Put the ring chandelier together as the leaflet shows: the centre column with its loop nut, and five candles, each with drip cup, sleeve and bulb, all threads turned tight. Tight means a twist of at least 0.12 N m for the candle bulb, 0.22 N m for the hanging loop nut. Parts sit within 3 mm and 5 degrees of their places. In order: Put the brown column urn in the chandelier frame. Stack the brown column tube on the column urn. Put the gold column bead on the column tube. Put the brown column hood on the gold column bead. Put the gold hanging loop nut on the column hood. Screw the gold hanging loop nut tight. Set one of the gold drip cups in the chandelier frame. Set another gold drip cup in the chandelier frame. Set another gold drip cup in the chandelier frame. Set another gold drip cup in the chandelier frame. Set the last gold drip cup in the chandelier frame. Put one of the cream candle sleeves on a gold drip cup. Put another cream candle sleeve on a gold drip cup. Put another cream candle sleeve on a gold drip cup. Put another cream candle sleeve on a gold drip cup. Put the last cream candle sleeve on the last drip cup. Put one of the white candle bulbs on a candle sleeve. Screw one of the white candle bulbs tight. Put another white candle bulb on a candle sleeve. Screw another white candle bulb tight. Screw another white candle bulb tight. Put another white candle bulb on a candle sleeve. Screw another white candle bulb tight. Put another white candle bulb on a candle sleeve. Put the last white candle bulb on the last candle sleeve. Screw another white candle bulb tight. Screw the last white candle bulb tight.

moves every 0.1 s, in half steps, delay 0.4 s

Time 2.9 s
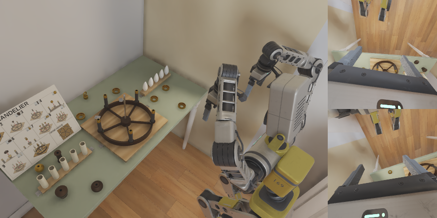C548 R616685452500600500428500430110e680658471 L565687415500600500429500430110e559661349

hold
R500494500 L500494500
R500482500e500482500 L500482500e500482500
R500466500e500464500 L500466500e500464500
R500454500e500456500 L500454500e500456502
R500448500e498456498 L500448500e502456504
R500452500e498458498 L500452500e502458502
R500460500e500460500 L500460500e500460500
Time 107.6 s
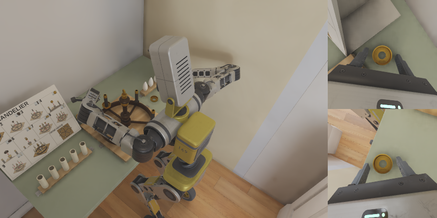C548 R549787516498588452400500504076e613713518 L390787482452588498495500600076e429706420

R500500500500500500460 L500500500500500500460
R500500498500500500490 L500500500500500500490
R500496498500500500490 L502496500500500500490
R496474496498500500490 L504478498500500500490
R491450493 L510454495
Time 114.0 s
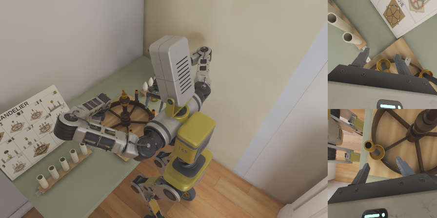C548 R501763483483588455407500536076e571700540 L415760442462593498495500600071e422680381

R502520586500552500500 L523494434500502470500
R500528584502552500500 L523508452500502478500
R498534580502552500500 L511522479499500490500
R497542574500548500500 L502524496
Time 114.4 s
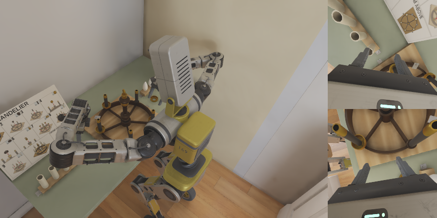C548 R502764502467588465428501569076e589705535 L409756425487599500494499600071e423687358

R499548566500542500500 L500514500
R499546546502532500500 L500506500
R499538520
R500526504
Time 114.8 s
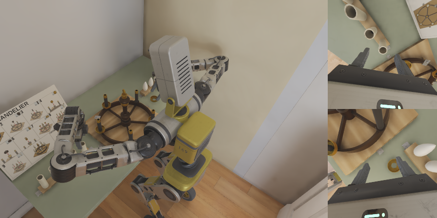C548 R502770521456588481460500592076e597708531 L413759417500600500495500600071e426692347

R500512500500500500500
hold
hold
hold
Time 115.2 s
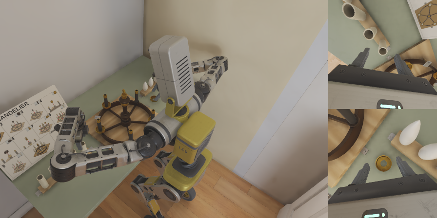C548 R502780529453588489478500598076e596708532 L413760417500600500495500600071e425692347

R498514500 L500520500500500500479
R498528500 L498540500
R500530500 L498544502
R502524498 L500534502
R500514500 L500520500
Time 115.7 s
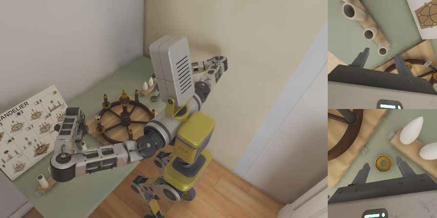C548 R502781529453588489478500598076e596709532 L413760417500600500495500600071e425692347

R500504500
hold
hold
R500500500500500500460
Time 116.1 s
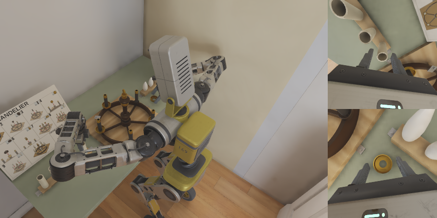C548 R502786529453588489478500598076e594709533 L413768417500600500495500600050e424695349

R500500500500500500460
R500500500500500500460
R500500500500500500460
R500496500500500500490
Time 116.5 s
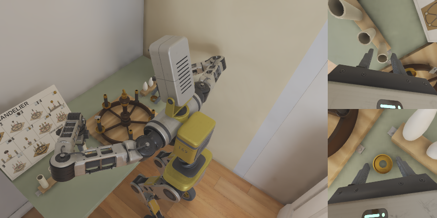C548 R502787529453588489478500598076e593709533 L412769417500600500495500600050e424695349

R498474500500500500490
R496448498500500500490
R492426495
R483412489
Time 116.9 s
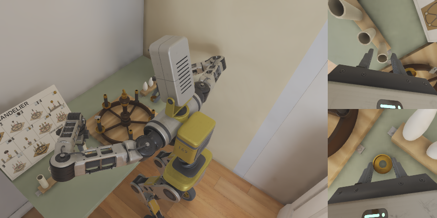C548 R502787529453588489478500598052e593709533 L412769417500600500495500600050e424695349

R468412478
R456418469
R445426462
R439434458e436466527
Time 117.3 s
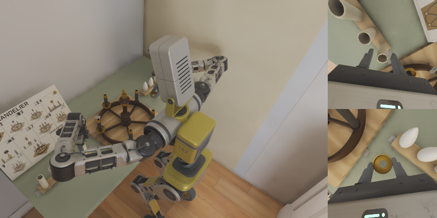C548 R500774528453588490478500598052e596708532 L412769417500600500495500600050e424695349

R437438457e428456523
R437440457
R439452456
R443470462
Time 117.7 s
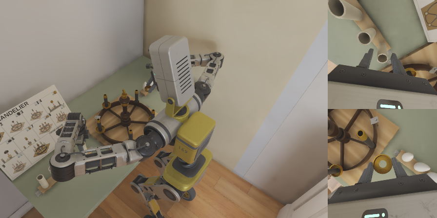C548 R490756521453588489478500598052e589705535 L412769417500600500495500600050e424695349

R464496477
R487514493
R500516500
R502512500
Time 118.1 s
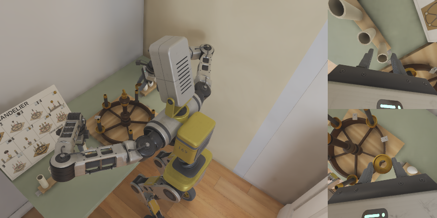C548 R476745511454588490478500598052e572696540 L412769417500600500495500600050e424695349

hold
R500504500
hold
hold
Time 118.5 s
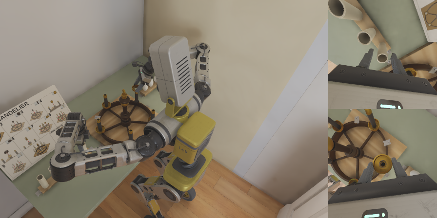C548 R473747509453588489478500598052e566695540 L412769417500600500495500600050e424695349

hold
R502502500
R502506500
R502510500
R500512500
R500512500
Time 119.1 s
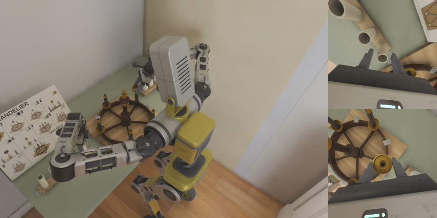C548 R473748509453588489478500598052e566695540 L412769417500600500495500600050e424695349

R500512500
R500508500
hold
hold
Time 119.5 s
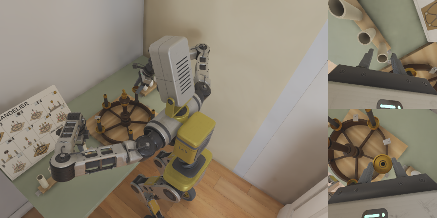C548 R474750509453588489478500598052e567696541 L412769417500600500495500600050e424695349

R500526500
R500554500
R500574500e492520505
R500582500e490522505
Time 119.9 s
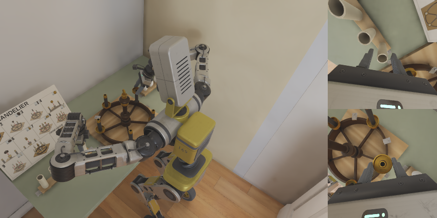C548 R474751509453588489478500598052e566696541 L412769417500600500495500600050e424695349

R500568500e488522503
R500546500e492514503
R502522500e496510500
Re500504500
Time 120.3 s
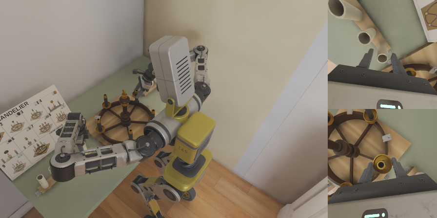C548 R473762509453588489478500598052e565700541 L412769417500600500495500600050e424695349

hold
hold
R500500500500500500524
hold
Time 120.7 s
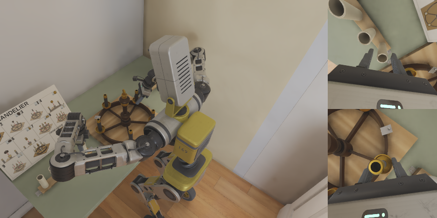C548 R474773509453588489478500598052e563703542 L412769417500600500495500600050e424695349

hold
hold
R500496500
R508474503
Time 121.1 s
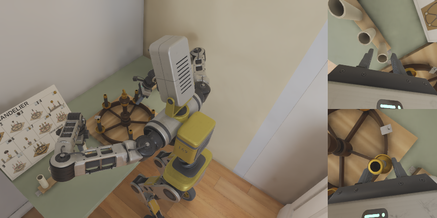C548 R474773509453588489478500598054e563703542 L412769417500600500495500600050e424695349

R523450508
R546450527
R568464547500502500500
R581480560500504500500
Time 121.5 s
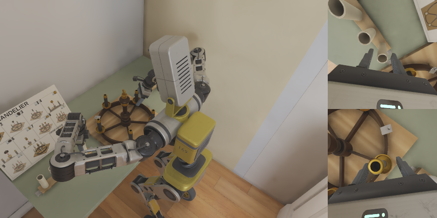C548 R474772509453588489478500598076e563703542 L412769417500600500495500600050e424695349

R583492568500504500500
R580496574500510500500
R576498579500518498500
R572510581500522498500
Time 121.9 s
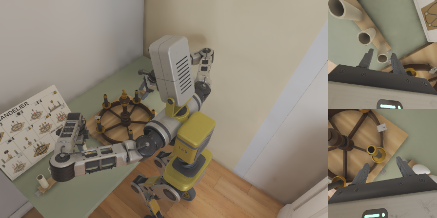C548 R483763515453588490479500598076e578702539 L412769417500600500495500600050e424695349

R568522585500520500500
R564536584500516500500e538518467
R558548580500514498500e524514478
R551554572500510500500e513510487
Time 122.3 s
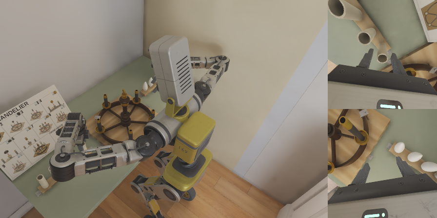C548 R501761531452588494487500599076e599708530 L412769417500600500495500600050e424695349

R547556563502508500500
R529550536
R509538511
R500522502500502500500
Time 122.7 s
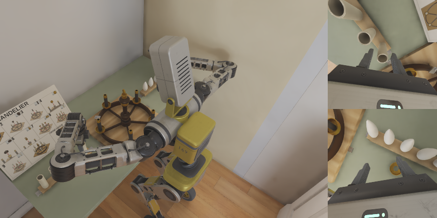C548 R515769549452588499500501600076e608711523 L412769417500600500495500600050e424695349

R498508500
R500502500
hold
R500500500
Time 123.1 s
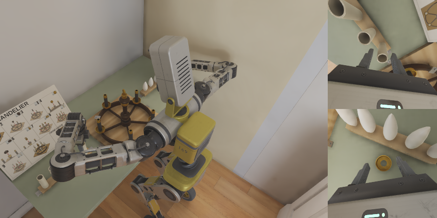C548 R522779558452588502503500600076e608711523 L412769417500600500495500600050e424695349

hold
R500502500
R500514500
R500528498
R500530498
R500522500
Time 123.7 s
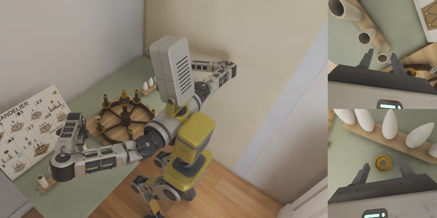C548 R522780558452588502504500600076e608711523 L412769417500600500495500600050e424695349

R500512502
hold
R500500500
hold
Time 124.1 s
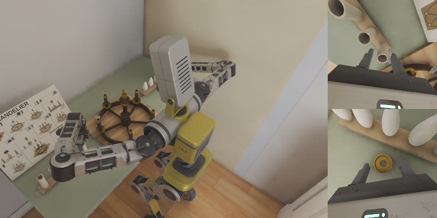C548 R522785558452588502504500600076e607711524 L412769417500600500495500600050e424695349

R500500500500500498460
R500500500500500498460
R500500500500500500460
R500500500500500500490
R498496498500500500490
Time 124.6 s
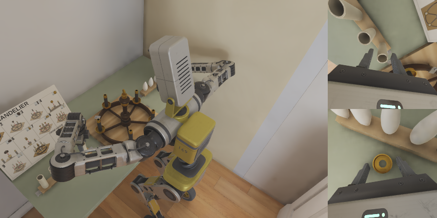C548 R522787558452588502504500600076e606711525 L412769417500600500495500600050e424695349

R493474492500498500490
R489452481500496500500
R477446454500490500500
R461446427500484500500
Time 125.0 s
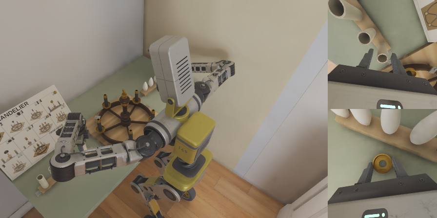C548 R522787558453588502504500600053e606711525 L412769417500600500495500600050e424695349

R454446417500482500500
R454446415500482500500
R456448415498484500500
R456448415498484500500
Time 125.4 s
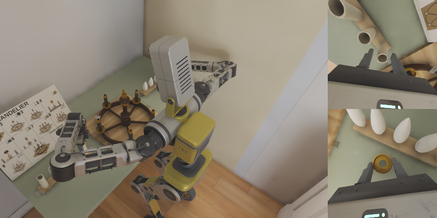C548 R518777550452588499499500600053e608711523 L412769417500600500495500600050e424695349

R456446415500482500500
R456444415500480500500
R456442417498480500500
R458440417498478500500e442466530
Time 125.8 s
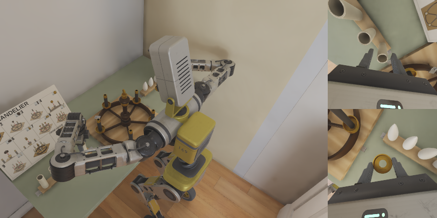C548 R508765532453588493486500599053e605710526 L412769417500600500495500600050e424695349

R462436419500478500500e436452529
R464436420500478500500
R464446414498476500500
R463458406498478502500
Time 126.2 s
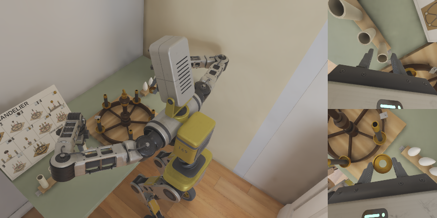C548 R498752513455588486471500596053e595706532 L412769417500600500495500600050e424695349

R467476400498480502500
R468492398498484500500
R470504396498486500500e395452494
R470510396500486502500
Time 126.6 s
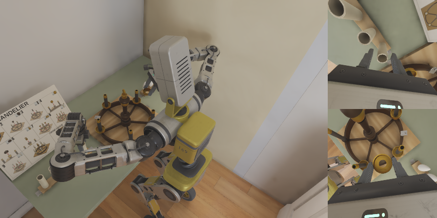C548 R490740494458588479455500589053e580695538 L412769417500600500495500600050e424695349

R470510396500488502500
R470512394498488500500
R470512396498488500500
R470512398498488502500e391476436
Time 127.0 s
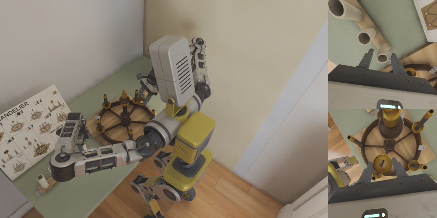C548 R483738472461588474444500583053e557685538 L412769417500600500495500600050e424695349

R471514400498488502500e401480431
R473516412500490500500
R484520445500494500500
R493524480498498502500
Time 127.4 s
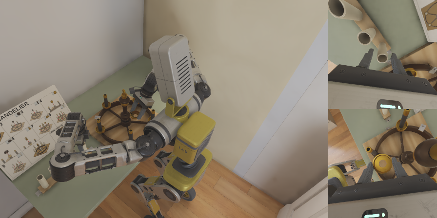C548 R477741448464588470437500578053e531678530 L412769417500600500495500600050e424695349

R496518498
R498510502
R500506502
R500504500
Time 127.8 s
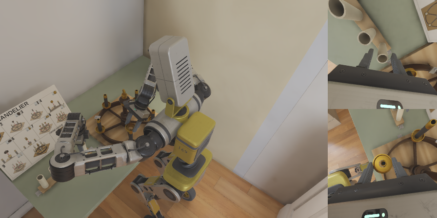C548 R472745432466588468432500573053e513675516 L412769417500600500495500600050e424695349

hold
hold
hold
R500502502
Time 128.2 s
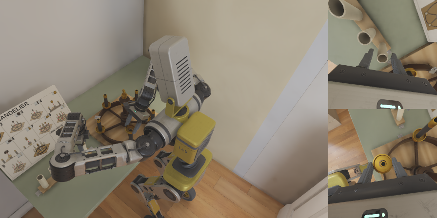C548 R472748433465588467432500574053e511677516 L412769417500600500495500600050e424695349

R500504504
R502508502
R502510500
R500512500
R500514500
hold
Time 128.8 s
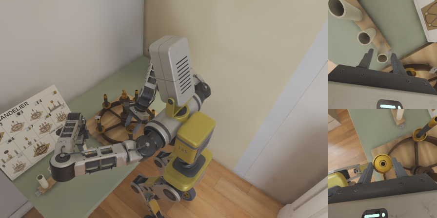C548 R472748433465588467432500574053e511678517 L412769417500600500495500600050e424695349

R500502500
hold
hold
R500526500
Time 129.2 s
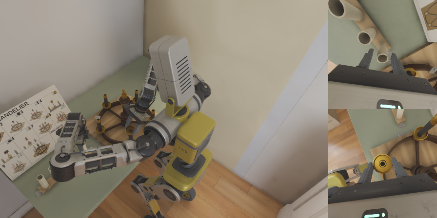C548 R472751433465588467432500574053e510679516 L412769417500600500495500600050e424695349

R500556500
R500574500e473544494
R500580500e473552494
R500568500e480550495
R500546502
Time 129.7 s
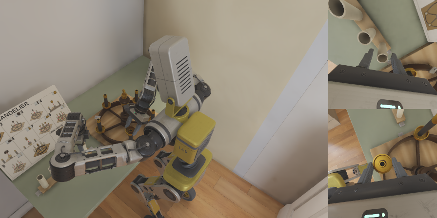C548 R472754433465588467432500574053e509681516 L412769417500600500495500600050e424695349

R502522502
R502506500
hold
hold
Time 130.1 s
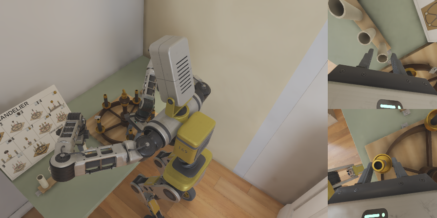C548 R472770433465588467432500573053e504692515 L412769417500600500495500600050e424695349

R500500500500500500518 L500500500500500498460
L500500500500500498460
L500500500500500500460
L502500500500500500490
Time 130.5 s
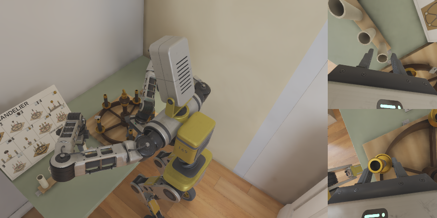C548 R473773433465588467432500574053e503694515 L412769417500600500495500600050e424695349

R502486504 L502486502500500500490
R509460509 L500462504500500500490
R516440529502500498500 L502448526
R522434555506500494500 L505450562
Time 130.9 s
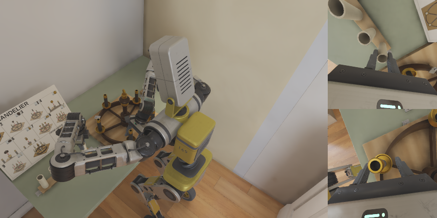C548 R473773433465588467432500574071e503694515 L412769417500600500495500600027e424695349

R524438576509500491500e583430540 L506458588500500500500
R523444589511500489500e593446543 L507466596
R525450594511500489500e600468545 L507468598
R525454598509500487500e601486543 L507466598
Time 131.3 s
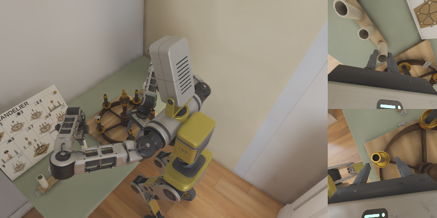C548 R475763438466589469432500574071e508688518 L413761422500600500495500600027e424693350

R529460600509500487500 L509466598
R533468600509500489500 L511468597
R540480601509500491500 L519468595
R542490603507500491500 L533468590
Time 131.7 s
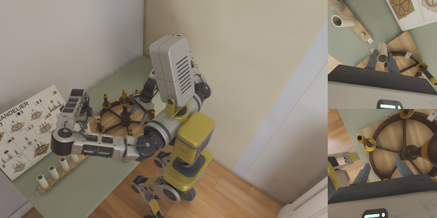C548 R480751457472593476432499574071e528676528 L414753443500600500495501600027e420687370

R546500603507500491500e595532515 L546470585
R548504603507500491500e591534507 L560474578
R550506603507500491500e587542504 L569478571
R550506603507500491500e578542498 L577480567
